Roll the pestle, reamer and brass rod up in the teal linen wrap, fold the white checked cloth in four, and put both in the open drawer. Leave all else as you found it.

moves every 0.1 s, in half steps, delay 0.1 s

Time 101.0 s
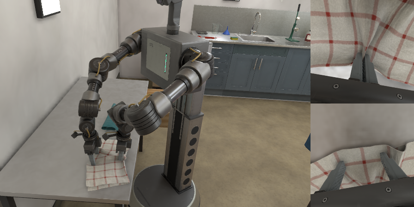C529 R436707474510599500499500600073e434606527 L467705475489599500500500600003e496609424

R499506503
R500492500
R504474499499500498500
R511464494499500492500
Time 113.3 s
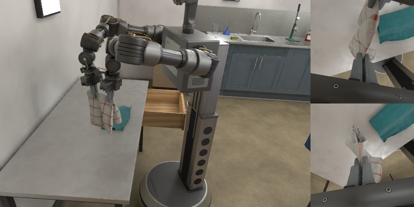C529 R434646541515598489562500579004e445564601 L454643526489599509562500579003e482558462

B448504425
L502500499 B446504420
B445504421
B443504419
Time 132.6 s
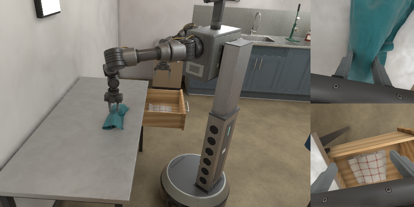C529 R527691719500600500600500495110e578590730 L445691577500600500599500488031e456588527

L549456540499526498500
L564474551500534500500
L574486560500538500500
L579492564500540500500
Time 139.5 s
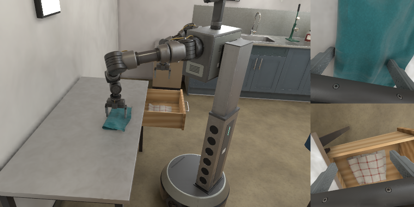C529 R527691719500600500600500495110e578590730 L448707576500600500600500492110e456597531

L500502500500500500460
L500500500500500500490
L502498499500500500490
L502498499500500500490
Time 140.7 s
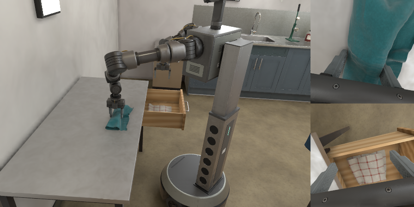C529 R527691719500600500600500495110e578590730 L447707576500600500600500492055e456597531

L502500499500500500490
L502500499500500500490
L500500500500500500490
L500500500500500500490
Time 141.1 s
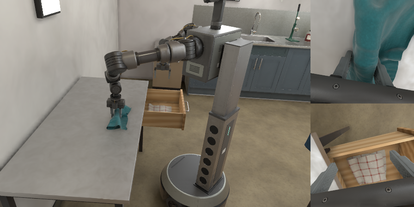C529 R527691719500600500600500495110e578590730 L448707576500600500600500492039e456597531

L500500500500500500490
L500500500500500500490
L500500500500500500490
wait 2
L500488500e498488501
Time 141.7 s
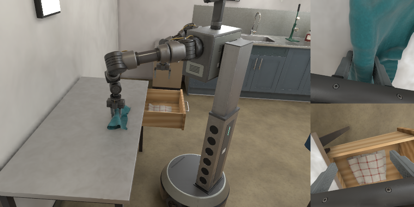C529 R527691719500600500600500495110e578590730 L447707576500600500600500492039e456597531

L500476500
L500464500
L502458499500500500490
L500450500500500500490
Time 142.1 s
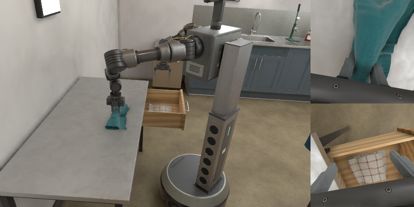C529 R527691719500600500600500495110e578590729 L448701576500600500600500492029e456593529

L500442500500500500490
L500444500500500500490
L500452500500500500490
L501470502500500500490
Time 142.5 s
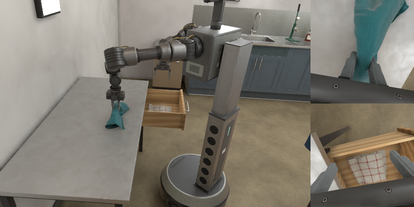C529 R527691719500600500600500495110e578590729 L447690576500600500600500492025e457588525

L500486500500500500490
hold
hold
hold
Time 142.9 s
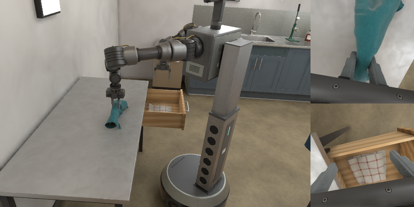C529 R527691719500600500600500495110e578590729 L447689576500600500600500492025e457588525

hold
hold
hold
hold
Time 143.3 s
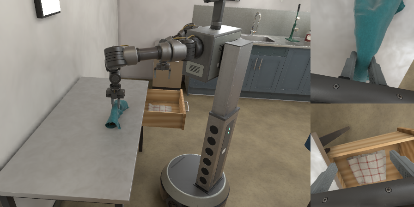C529 R527691719500600500600500495110e578590729 L447689576500600500600500492025e457588525

hold
hold
hold
hold
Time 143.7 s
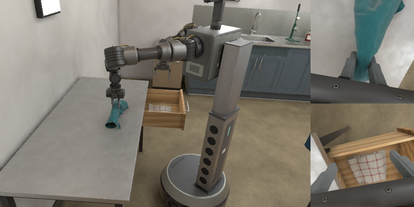C529 R527691719500600500600500495110e578590729 L447689576500600500600500492025e457588525

hold
L511490517500508500500
L522482537500518500500
L532476558500528500500e484484549
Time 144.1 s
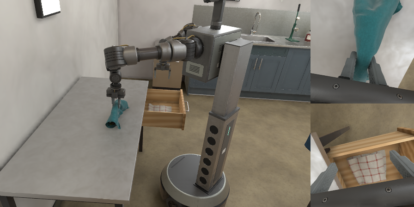C529 R527691719500600500600500495110e578590729 L449687579500600500599500486025e456587527

L539474571500534500500
L546476577499536498500
L550482577499538498500
L551490575500538500500
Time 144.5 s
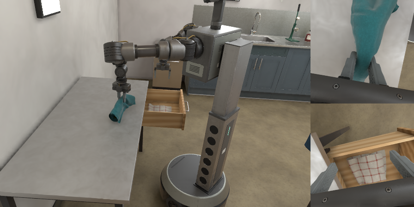C529 R527692719500600500600500495110e578590729 L458683594500600500593500463025e453585541

L551494575500538500500
L551496575500538500500
L552496577500538500500e498496592
L556498575500540500500
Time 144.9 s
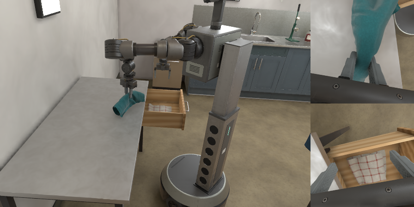C529 R527691719500600500600500495110e578590729 L468683609500600500580500440025e451586558

L558498575500538500500
L560500570502538499500
L562500564502538499500
L566502559500538500500
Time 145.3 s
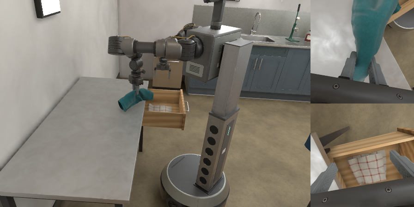C529 R527691719500600500600500495110e578590730 L479683623500600500561500421025e453586575

L574502556500538500500e524506587
L581504553501538497500e526506582
L589506550502538493500e529508577
L593508544501534491500e532514574
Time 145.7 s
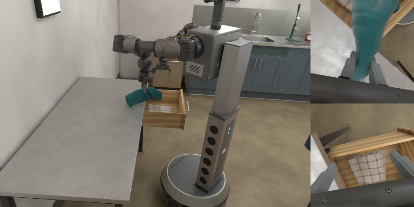C529 R527692719500600500600500495110e578590729 L497684635503600500535499406025e458588592

L596508539504534492500e535516570
L597508532504532492500
L598510528502532493500
L601510524502532493500
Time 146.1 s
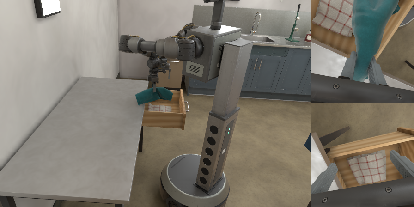C529 R527691719500600500600500495110e578590729 L516687642508600500514499401025e466592607

L598510523502532493500
L586510519502528493500
L568506515502522495500
L540502509
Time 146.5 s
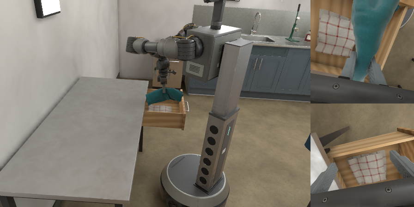C529 R527691719500600500600500495110e578590729 L531688645511599500497500400025e475597618

L516500503499504498500
hold
hold
hold
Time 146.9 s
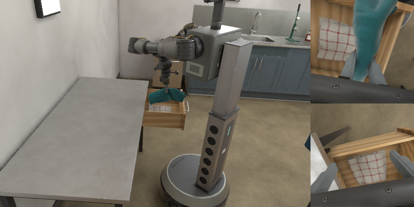C529 R527691719500600500600500495110e578590729 L533689646512599499495500400025e476597619

hold
hold
hold
hold
L498524501
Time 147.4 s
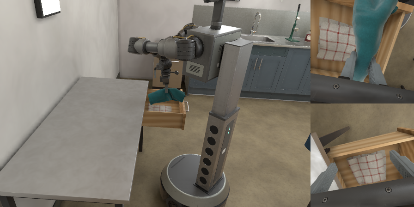C529 R527691719500600500600500495110e578590729 L533689646512599499495500400025e476597619

L500550500
L500576500e511554496
L500586500e515560494
L494592500499500503500e518560496
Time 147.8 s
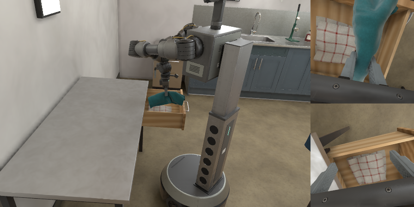C529 R527691719500600500600500495110e578590730 L533700646512599499495499400025e478607618

L489588498498500505500e523556498
L481584501495500508500
L478582499493500509500
L482578496491500510500
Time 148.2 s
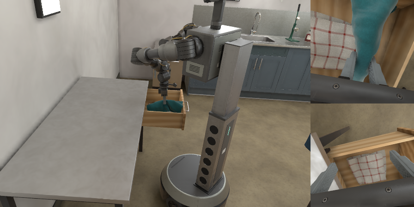C529 R527691719500600500600500495110e578590729 L530720646508600495495495400025e483618619

L486574490489500510500
L490564480487502511500
L495556470485502512500
L497546463486500507500
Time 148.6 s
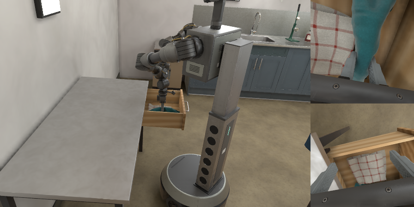C529 R527692719500600500600500495110e578590729 L528732643502599487495487401025e491626621

L500538460489500504500
L499532462492500501500
L499528468
L499528475e501528480
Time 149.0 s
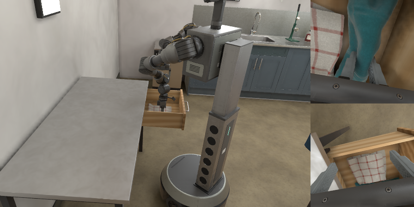C529 R527691719500600500600500495110e578590729 L528739636499598480495480402025e494631619

L497526482e498528477
L497514491
L497514492498500501500
hold
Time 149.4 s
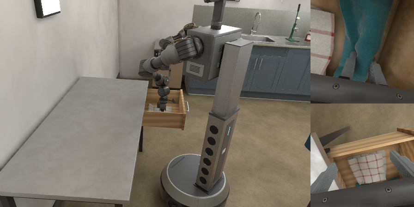C529 R527691719500600500600500495110e578590729 L528741633499598480495480402025e493634617

hold
L499508496498498501527
L501502497
L501500497
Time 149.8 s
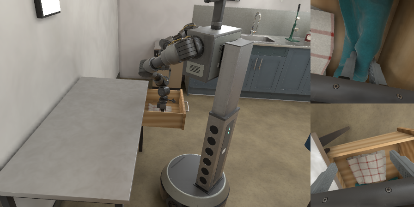C529 R527692719500600500600500495110e578590729 L528741633499598480495480402031e493634617

hold
L502498499
L503492501
L500474506
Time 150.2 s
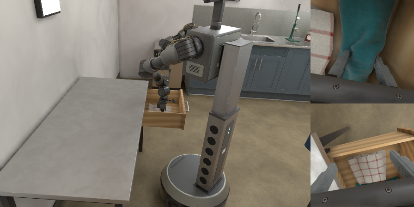C529 R527691719500600500600500495110e578590730 L528741633499598479496479402052e493634617

L500454511
L500438513
L501428515
L506418515504500500500
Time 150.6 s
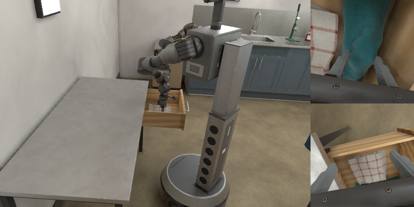C529 R527691719500600500600500495110e578590730 L528730636499598480496480402052e490627619

L507406514508500499500
L511394513515500499500e465420515
L512386515516500498500e470402522
L514384514517500500500e473398521
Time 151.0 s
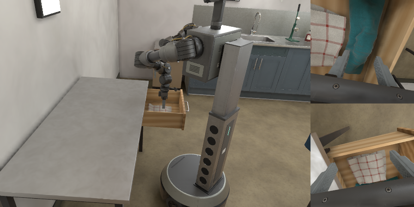C529 R527691719500600500600500495110e578590730 L530709639500599489496489401052e483612622

L514386514516500498500e484392521
L512402510515500499500e489404517
L509424507510500498500e493430509
L506458504e497466503
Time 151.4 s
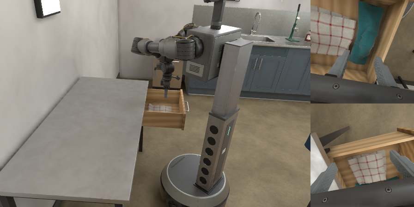C529 R527691719500600500600500495110e578590729 L532691641500600498496498400052e481594625

L501482502502500499500
hold
hold
hold
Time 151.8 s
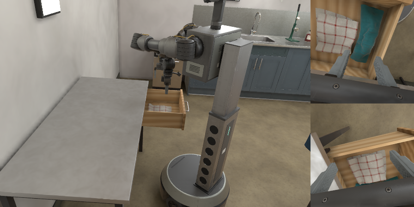C529 R527691719500600500600500495110e578590729 L532687641500600500496500400052e480592625

hold
hold
hold
hold
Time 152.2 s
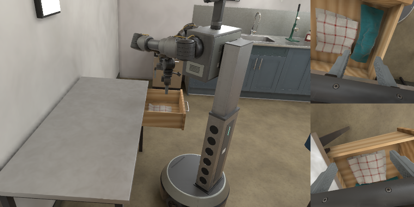C529 R527691719500600500600500495110e578590729 L532687641500600500496500400052e480592625

hold
hold
hold
hold
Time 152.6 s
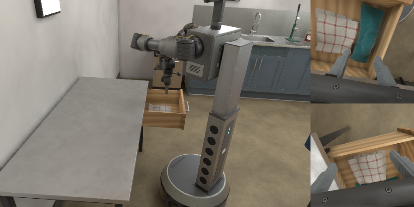C529 R527691719500600500600500495110e578590729 L532687641500600500496500400052e480592625

done
